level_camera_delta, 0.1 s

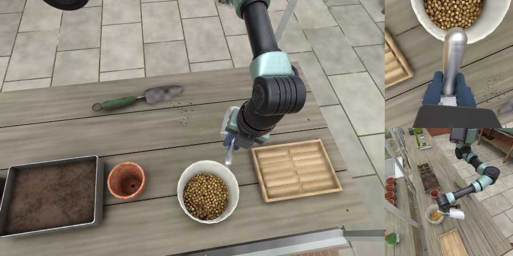R 109 516 210, -10 99 8, -93 -12 34, 17. Camera 693, 2 90 44, 100 -2 0

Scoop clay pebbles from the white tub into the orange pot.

R470486464494520504483
